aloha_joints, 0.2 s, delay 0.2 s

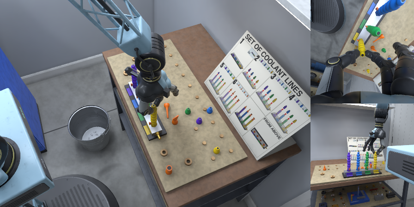R joints -22 25 -29 128 29 29 -50, 567 -21 187, 5 3 -100, 94 33 6, 11, tips 0 -18 175, 30 94 176, 0 16 178, -30 95 176. Torso joints 582. Base. Camera 298 -450 957, 30 47 -83, 84 -54 0
[-0.383, 0.443, -0.509, 2.241, 0.512, 0.511, -0.868, 0.07, 0.000, -0.018, 0.175, 0.030, 0.094, 0.176, 0.000, 0.016, 0.178, -0.030, 0.095, 0.176, 0.582, 0.000, 0.000, 0.000]

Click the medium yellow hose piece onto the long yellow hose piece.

[-0.418, 0.422, -0.555, 2.216, 0.475, 0.562, -0.792, 0.10, 0.000, -0.021, 0.175, 0.030, 0.096, 0.175, 0.000, 0.019, 0.177, -0.030, 0.096, 0.176, 0.582, 0.000, 0.000, 0.000]
